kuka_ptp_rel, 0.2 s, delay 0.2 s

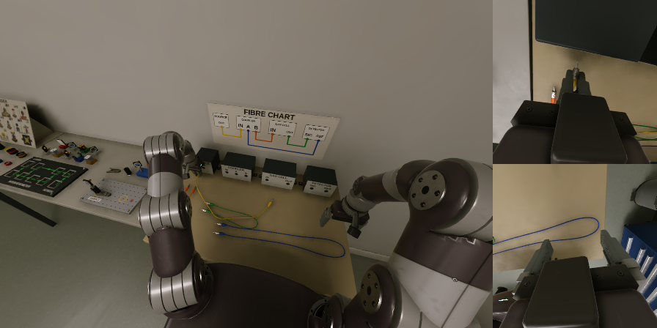R joints 10 11 11 123 0 35 -11, 362 -243 1014, 0 0 -100, 0 -100 0, 94. L joints 28 46 12 76 10 35 -35, 540 416 931, 22 0 -98, 1 -100 0, 11. Torso joints 727. Base. Camera 22 20 1605, 69 17 -71, 24 -97 0

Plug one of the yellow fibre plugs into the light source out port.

L: PTP_REL {A1 -0.14, A2 0.38, A3 -0.23, A4 -0.54, A5 -0.08, A6 0.43, A7 0.01}
L: GRIP(0.0)
